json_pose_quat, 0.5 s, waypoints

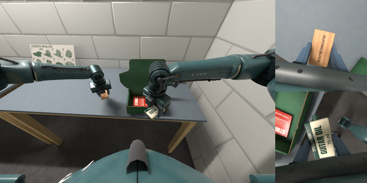R 378 -81 147, 3 -6 -100, -79 -61 1, 55. L 566 228 79, 29 12 -95, 37 -93 0, 48. Base. Head 0 42. Camera 113 0 509, 74 0 -67, 0 -100 0
{"right": {"position": [0.378, -0.081, 0.147], "rotation": [0.020, 0.898, -0.440, 0.026], "gripper": 0.055}, "left": {"position": [0.566, 0.228, 0.079], "rotation": [0.033, -0.969, -0.188, -0.158], "gripper": 0.048}, "base": [0.000, 0.000, 0.000], "head": [-0.001, 0.735]}

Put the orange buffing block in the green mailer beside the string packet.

{"right": {"position": [0.495, -0.034, 0.127], "rotation": [0.010, 0.987, -0.147, 0.066], "gripper": 0.051}, "left": {"position": [0.540, 0.145, 0.095], "rotation": [0.005, -0.987, -0.001, -0.161], "gripper": 0.044}}
